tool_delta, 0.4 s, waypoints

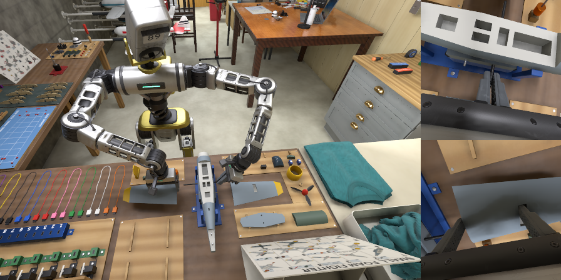R -194 777 446, -1 100 0, -99 -1 -11, 97. L 44 780 491, -54 84 -5, -10 0 100, 5. Base. Camera 851, 0 72 69, 100 0 0

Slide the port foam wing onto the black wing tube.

R500500500500500500499 L506500504500500500515 B500500500
